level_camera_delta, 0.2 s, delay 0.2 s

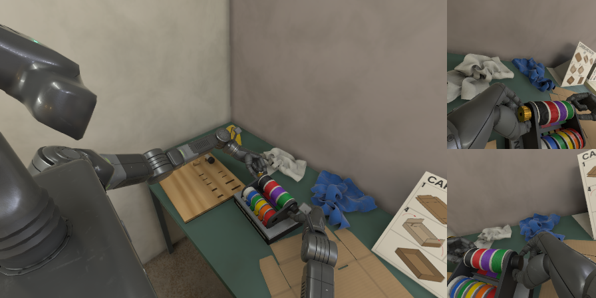R 228 642 502, -39 57 72, 87 -3 49, 15, tips 15 25 124, 15 67 125, 6 44 68, -9 40 60, -21 39 55. L 130 643 675, 32 49 -81, -85 -24 -48, 16, tips 15 -24 124, 15 -66 125, 6 -44 68, -10 -40 60, -21 -40 54. Base. Camera 741, -2 60 80, 100 3 0

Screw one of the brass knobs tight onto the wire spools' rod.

R503503502455500579486t502516496i502488497m500500496r499501497l500501497 L498499500539500430485t502483495i502518495m500500496r500499497l500499498 B500500500
